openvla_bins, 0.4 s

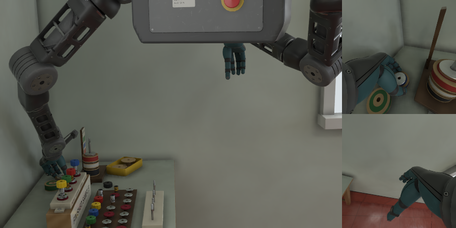R 207 -138 1640, 3 98 22, 33 -21 92, 96, tips 15 -12 123, 21 106 124, 4 106 125, -13 107 122. L -386 221 1710, 31 82 48, 72 12 -68, 50, tips 15 -14 124, 24 -79 126, 6 -80 126, -10 -40 65. Base. Camera 591, -3 -98 -21

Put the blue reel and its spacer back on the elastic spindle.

128 128 128 128 128 128 255 128 128 128 128 128 128 128 128 128 128 128 128 127 101 122 128 124 127 92 129 127 128 128 131 127 128 130 128 128 128 126 128 128 128
